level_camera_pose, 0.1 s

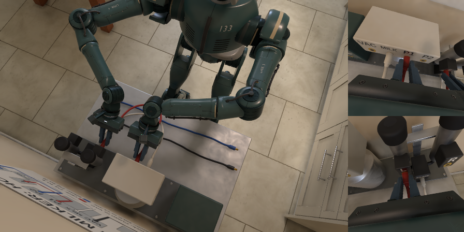R -271 941 223, -28 72 -64, -91 0 40, 16. L -123 887 155, -29 71 -64, -91 0 42, 16. Base. Camera 1072, 0 94 33, 100 0 0
R432735306472572436409500540016 L469722289471571436409500542016 B500500500

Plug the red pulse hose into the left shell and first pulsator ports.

R431735304471569434409500541000 L469722287470569434409500541000
